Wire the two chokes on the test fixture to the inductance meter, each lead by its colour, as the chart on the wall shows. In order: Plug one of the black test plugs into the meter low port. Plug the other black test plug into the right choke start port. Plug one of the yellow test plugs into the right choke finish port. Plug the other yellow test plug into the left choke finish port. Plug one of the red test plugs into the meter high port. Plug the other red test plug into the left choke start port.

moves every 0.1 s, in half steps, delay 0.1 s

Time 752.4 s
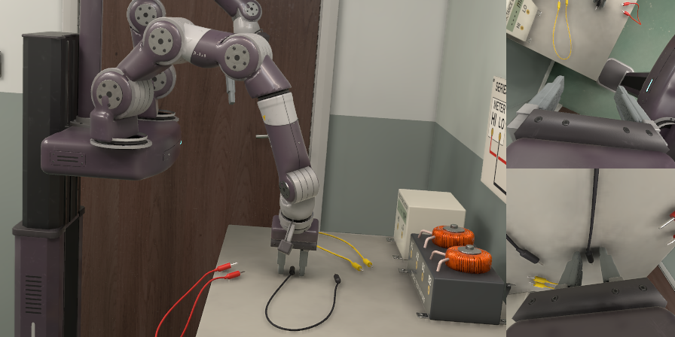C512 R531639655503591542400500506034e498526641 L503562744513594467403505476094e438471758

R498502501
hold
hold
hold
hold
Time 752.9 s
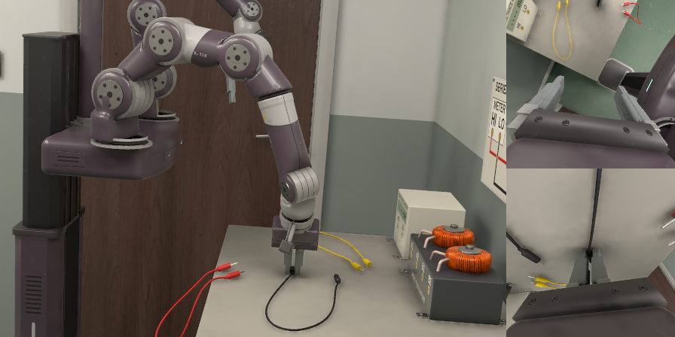C512 R532639655503591542400500506011e498526641 L504562744513594467403504476094e438471758

R499476503499502503500
R503448507497508503500
R518430527493520509500
R530430550488534518500
R541454567484544520500
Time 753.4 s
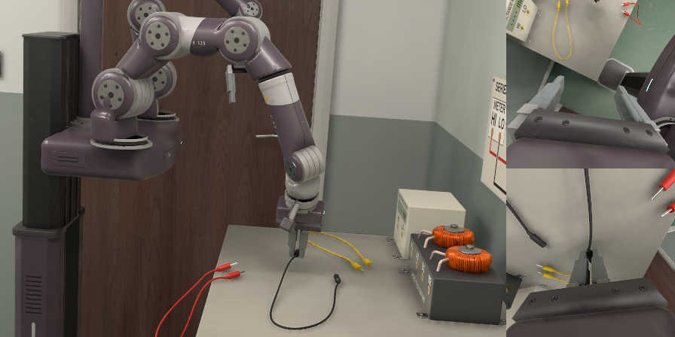C512 R534628659502592538402495518011e497518645 L503562744513594467403505476094e438471758

R549480575482550519500
R548492573483554516500
R547494569484554509500
R546496568486556502500
R546496568488558497500
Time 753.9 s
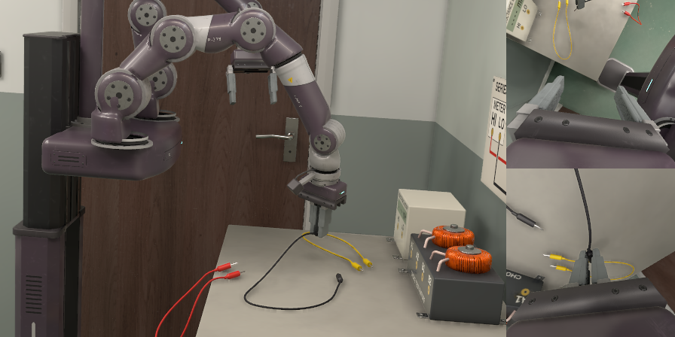C512 R547623679503598521423489563011e501514663 L504562744512594467403504476094e438471758

R545494566491558493500
R545494566493556488500
R545496561495552483500
R549498560498550479500
R556504555501548478500
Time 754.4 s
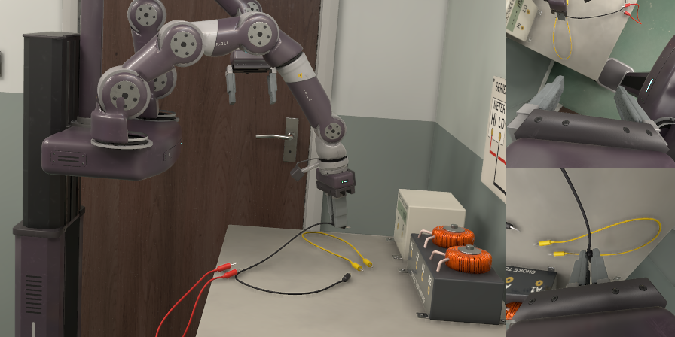C512 R560623697521598507464501593011e502516679 L504562744513594467403505476094e438471758

R562510545503544477500
R572518526505540476500
R578524506506534478500
R565518494505522485500
R544508490503512492500
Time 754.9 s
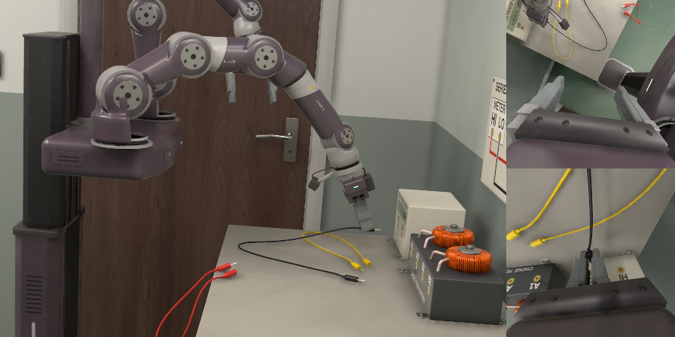C512 R579627706540592499500501600011e505528688 L504562744513594467403505476094e438471758

R525500492
R511498495
R503498497
hold
hold
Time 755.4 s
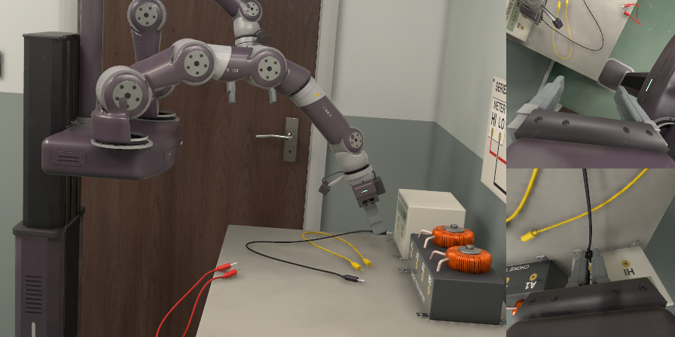C512 R584628705542591499503499600011e507534688 L504562744513594467403504476094e438471758

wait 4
R497498497
hold
hold
hold
R512500497499500498500
R522500495497502499500
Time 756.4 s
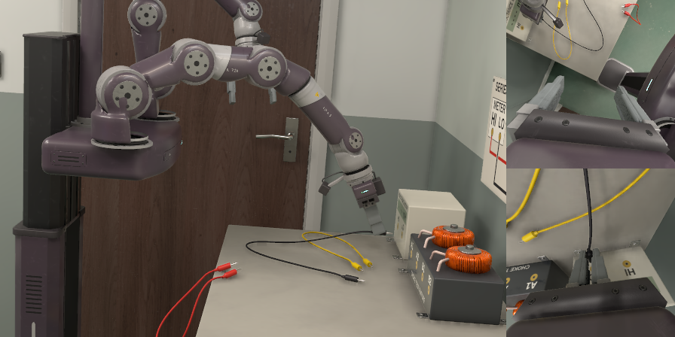C512 R584628705542591499503500600011e507534688 L504562744513594467403504476094e438471758

R522500495
R516498497
R512498497
R513496499
R510498498
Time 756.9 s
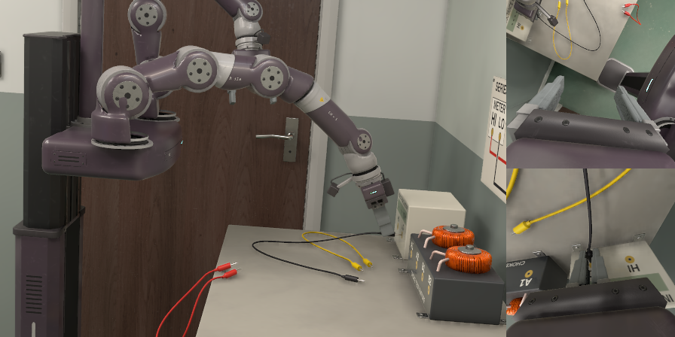C512 R590628704542591498504501600011e509539687 L504562744513594467403504476094e438471758

R510498498
R510498498501500497500
hold
hold
R512498497
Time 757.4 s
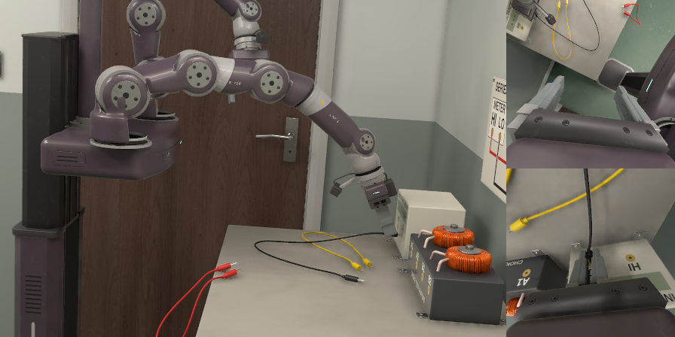C512 R591628704542591498504500600011e510542687 L503562744513594467403505476094e438471758

R514498498
R512498497
hold
hold
R514496498500500494500
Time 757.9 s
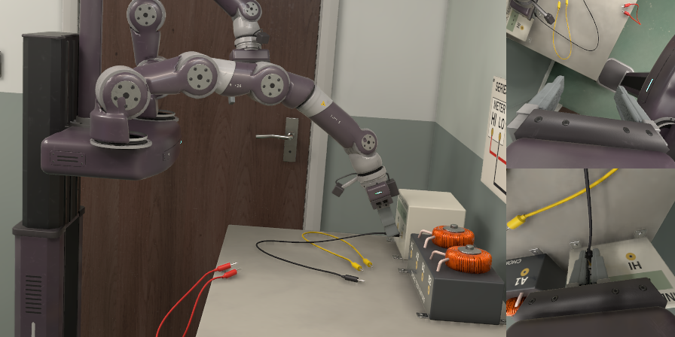C512 R592628704542591498504500600011e510543687 L503562744513594467403505476094e438471758

R523496499499500492500
R530494498501500491500
R536494498
R544494497502500488500
R549494497501500487500
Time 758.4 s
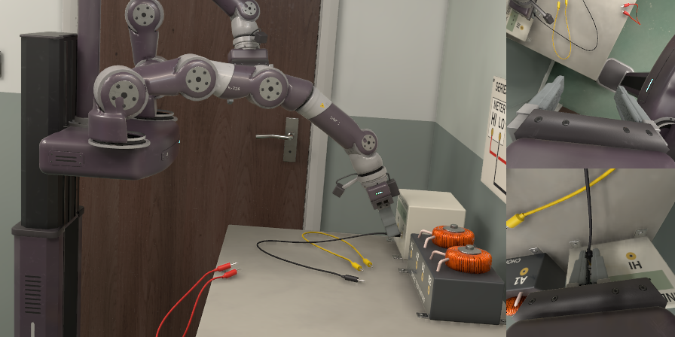C512 R593628704542591498504501600011e511546687 L502562744513594467403505476094e438471758

hold
hold
R530494498501500491500
R517494499500500494500
R504496498501500497500
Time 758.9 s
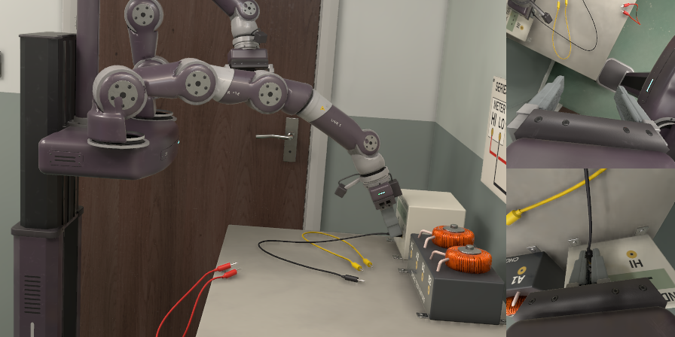C512 R594628704542591498504500600011e511548687 L502562744513594467403505476094e439471758

R491498499501500502500
R489498500
hold
hold
R496496500500500500500 B500500500
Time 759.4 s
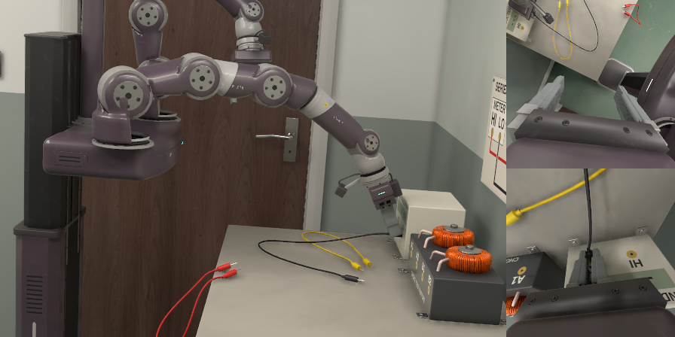C512 R594628704542591498504500600011e511544687 L504562744512594467403504476094e438471758

hold
hold
hold
R497498499
hold
hold
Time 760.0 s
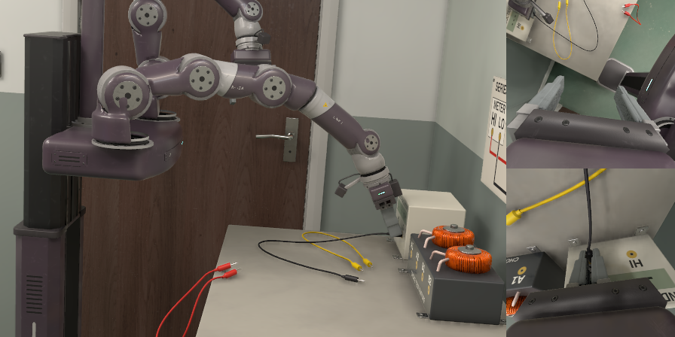C512 R594628704542591498504500600011e511544687 L504562744513594467403504476094e438471758

hold
R497498499500500500517
hold
hold
hold
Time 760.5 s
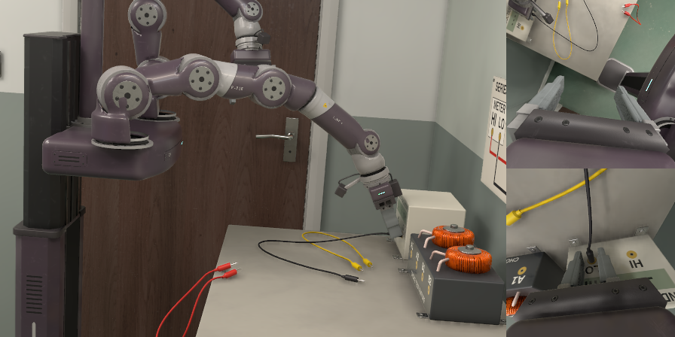C512 R594628704542591498504501600028e511545687 L504562744513594467403504476094e438471758

R497496499500500500506
R484486498501500502500
R462470497
R441454484
R429446465
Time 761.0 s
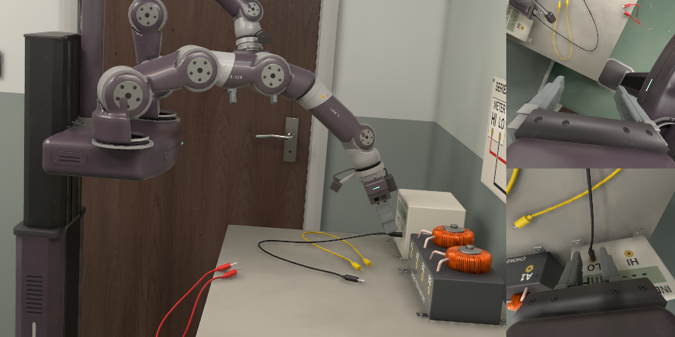C512 R589624704542591498504500600034e509538687 L504562744512594467403504476094e438471758

R427450440
R433468418
R442484403500508504500
R448494396500522504500
R451504395500536504500
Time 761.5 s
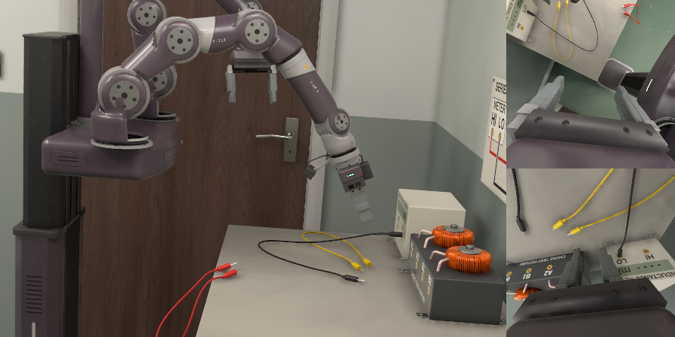C512 R572615684541591497508500600034e501515677 L504562744512594467403504476094e438471758

R451514393499544503500
R453524398498544501500
R456534406498542501500
R466538423498534501500
R476532447497520499500
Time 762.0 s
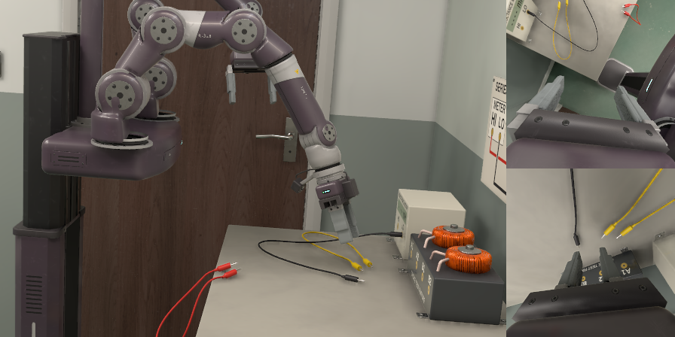C512 R561622657536592482544500590034e496515666 L504562744513594467403504476094e438471758

R485522469497512499500
R491510484
R492504492500502500500
hold
hold
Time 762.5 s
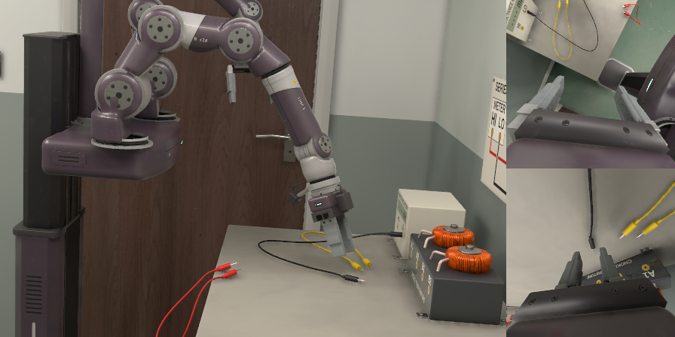C512 R558626650535591479551500586034e495519663 L504562744513594467403504476094e438471758

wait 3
R498498501
hold
hold
R507516497499496498500
R516534496499494498500
R518546492499494498500
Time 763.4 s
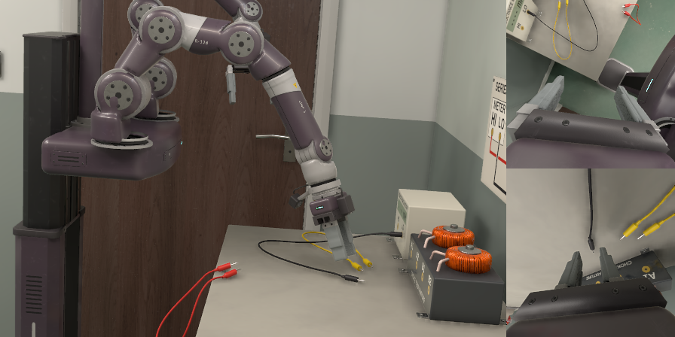C512 R559629650536591479550501587034e496521663 L504562744513594467403505476094e438471758

R518548492499494498500
R511540495
R504526498
R498512501
hold
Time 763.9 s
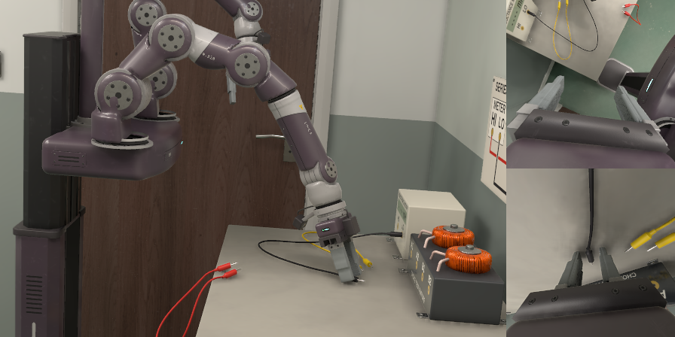C512 R563639649537591480547500588034e500531662 L504562744513594467403505476094e438471758

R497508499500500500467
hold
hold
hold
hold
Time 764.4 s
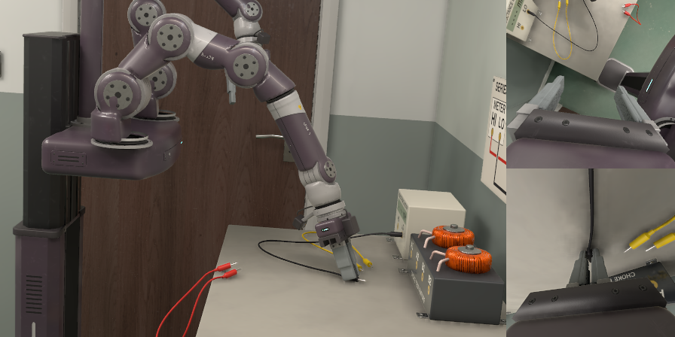C512 R563639649538590480547500588011e499532662 L504562744513594467403505476094e438471758

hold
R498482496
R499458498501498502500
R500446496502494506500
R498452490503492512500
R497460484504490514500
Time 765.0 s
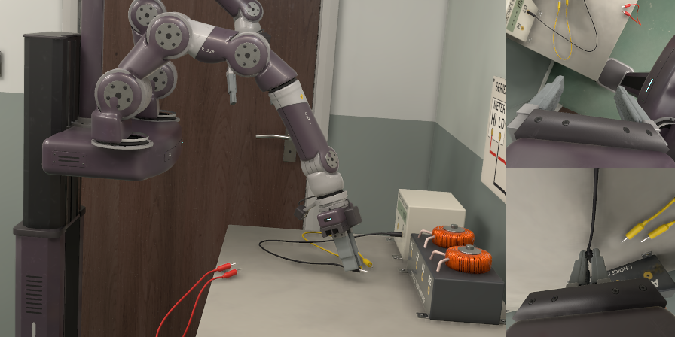C512 R563632649536591481545500589012e500524661 L504562744512594467403504476094e438471758

R499468477504488514500
R501474465504484514500
R501480456505480513500
R511490443504474505500
R525500435503468497500
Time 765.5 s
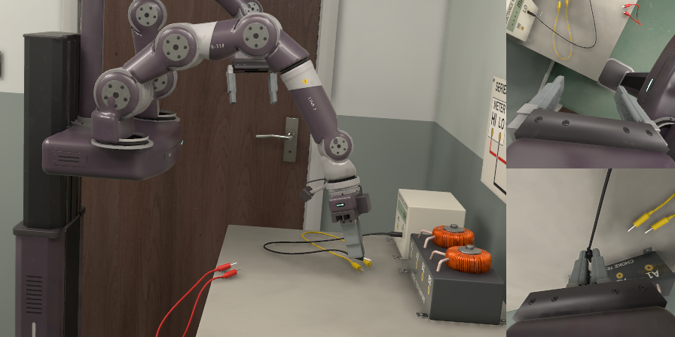C512 R563624641526596489533502595011e504516653 L504562744513594467403504476094e438471758

R554516449499468483500
R580526469497468471500
R576520485494478476500
R555508496496490486500
R532500504
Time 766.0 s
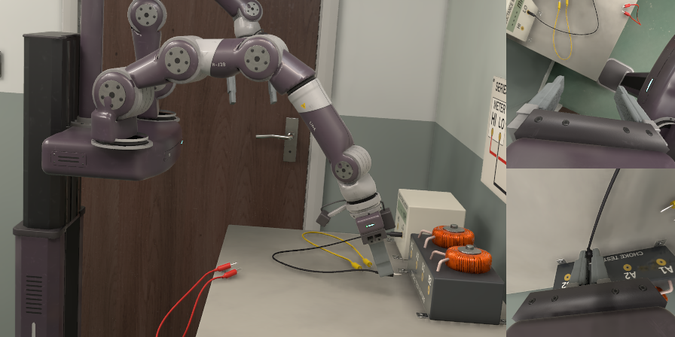C512 R579628629540592498506500600011e507527643 L504562744513594467403505476094e438471758

R514498503498498496500
R505496502
hold
hold
hold
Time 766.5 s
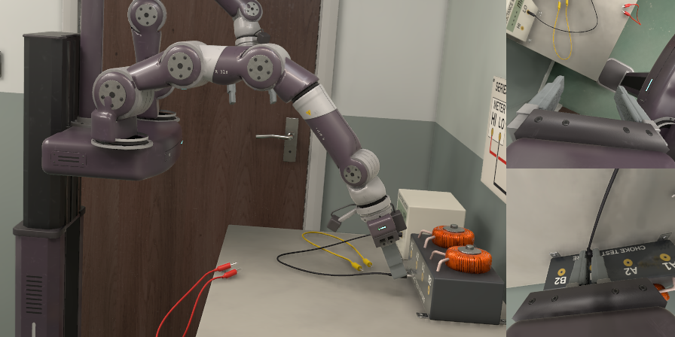C512 R584628630543590498504500600011e508531644 L504562744513594467403505476094e438471758

R506496500
R514494498500498500500
R515496500
R512498502
R509498501
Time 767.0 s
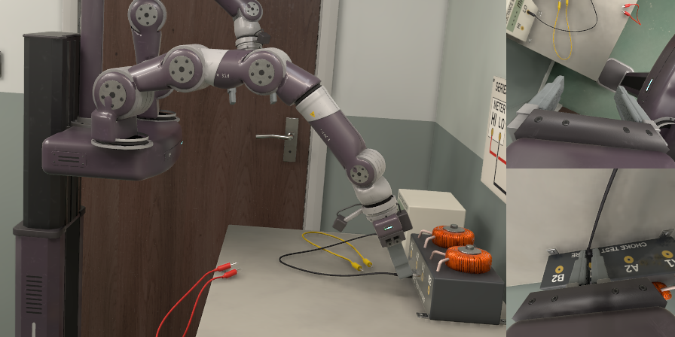C512 R587628629543590499503500600011e509533644 L504562744513594467403505476094e438471758

R511496500
R513496499
R512496502
R510496502
R509496501
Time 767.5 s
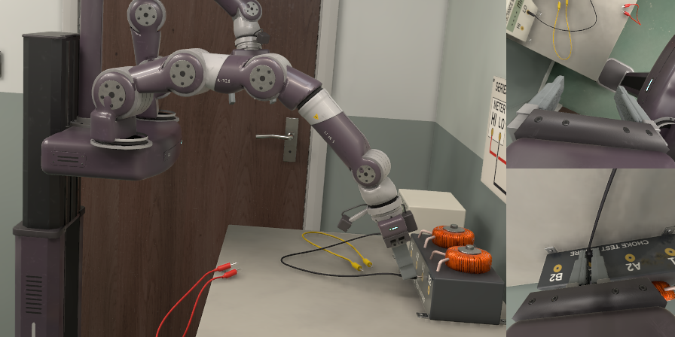C512 R589628629542591498503500600011e510536644 L503562744513594467403505476094e438471758

hold
hold
R515496500500500494500
R522494501501500491500
R524494501501500491500
